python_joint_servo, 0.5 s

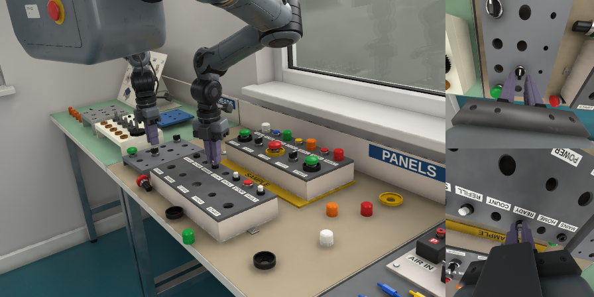R joints 66 -2 -109 79 -68 -20 -24, 350 60 91, -1 0 -100, -27 96 0, 11. L joints 70 61 -113 101 -51 -16 -72, 366 368 88, 0 0 -100, -31 -95 0, 22. Torso joints 590. Base. Camera -474 -803 601, 66 66 -37, 67 -73 -10
right.servo_j([1.157, -0.037, -1.899, 1.382, -1.189, -0.344, -0.420])
right.gripper.move(0.011)
left.servo_j([1.220, 1.071, -1.977, 1.756, -0.887, -0.288, -1.265])
left.gripper.move(0.022)
torso.move(0.590)
base.move(0.000, 0.000, 0.000)

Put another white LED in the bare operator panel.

right.servo_j([1.135, -0.046, -1.916, 1.346, -1.160, -0.346, -0.445])
right.gripper.move(0.000)
left.servo_j([1.221, 1.074, -1.977, 1.759, -0.888, -0.288, -1.265])
